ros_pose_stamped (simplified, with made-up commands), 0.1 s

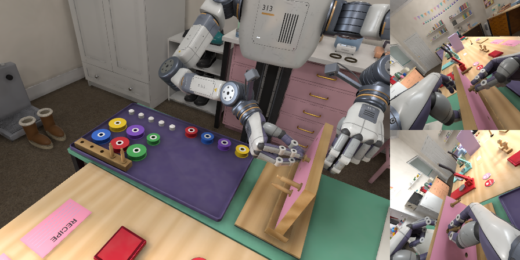R 597 166 156, 6 99 -16, 96 -10 -26, 1, tips 15 34 124, 24 50 126, 6 50 125, -10 41 60, -22 41 53. L 587 237 163, 28 -16 -95, -96 4 -29, 46, tips 15 -16 124, 24 -77 126, 7 -77 125, -10 -40 66, -21 -39 59. Base. Camera 1086 122 535, -73 -31 -60, -43 90 6
right_pose: {position: {x: 0.5966, y: 0.1661, z: 0.1561}, orientation: {x: -0.617, y: -0.444, z: -0.409, w: 0.505}}
right_gripper: {position: 0.0010}
right_thumb: {thumb_x: 0.0151, thumb_y: 0.0344, thumb_z: 0.1241}
right_index: {index_x: 0.0238, index_y: 0.0504, index_z: 0.1257}
right_middle: {middle_x: 0.0060, middle_y: 0.0504, middle_z: 0.1251}
right_ring: {ring_x: -0.0096, ring_y: 0.0412, ring_z: 0.0595}
right_little: {little_x: -0.0216, little_y: 0.0405, little_z: 0.0533}
left_pose: {position: {x: 0.5874, y: 0.2366, z: 0.1626}, orientation: {x: -0.675, y: 0.720, z: -0.154, w: 0.049}}
left_gripper: {position: 0.0462}
left_thumb: {thumb_x: 0.0149, thumb_y: -0.0161, thumb_z: 0.1242}
left_index: {index_x: 0.0242, index_y: -0.0771, index_z: 0.1258}
left_middle: {middle_x: 0.0068, middle_y: -0.0774, middle_z: 0.1248}
left_ring: {ring_x: -0.0099, ring_y: -0.0402, ring_z: 0.0659}
left_little: {little_x: -0.0213, little_y: -0.0390, little_z: 0.0592}
base: {forward: 0.0000, left: 0.0000, turn_left: 0.000}

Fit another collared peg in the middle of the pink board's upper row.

right_pose: {position: {x: 0.5974, y: 0.1724, z: 0.1552}, orientation: {x: -0.617, y: -0.444, z: -0.409, w: 0.505}}
right_gripper: {position: 0.0000}
right_thumb: {thumb_x: 0.0174, thumb_y: 0.0412, thumb_z: 0.1223}
right_index: {index_x: 0.0235, index_y: 0.0504, index_z: 0.1246}
right_middle: {middle_x: 0.0060, middle_y: 0.0494, middle_z: 0.1247}
right_ring: {ring_x: -0.0096, ring_y: 0.0412, ring_z: 0.0597}
right_little: {little_x: -0.0211, little_y: 0.0406, little_z: 0.0530}
left_pose: {position: {x: 0.5871, y: 0.2364, z: 0.1624}, orientation: {x: -0.674, y: 0.721, z: -0.154, w: 0.049}}
left_gripper: {position: 0.0461}
left_thumb: {thumb_x: 0.0151, thumb_y: -0.0154, thumb_z: 0.1246}
left_index: {index_x: 0.0245, index_y: -0.0768, index_z: 0.1259}
left_middle: {middle_x: 0.0069, middle_y: -0.0773, middle_z: 0.1248}
left_ring: {ring_x: -0.0099, ring_y: -0.0398, ring_z: 0.0662}
left_little: {little_x: -0.0211, little_y: -0.0391, little_z: 0.0585}
base: {forward: 0.0000, left: 0.0002, turn_left: 0.000}
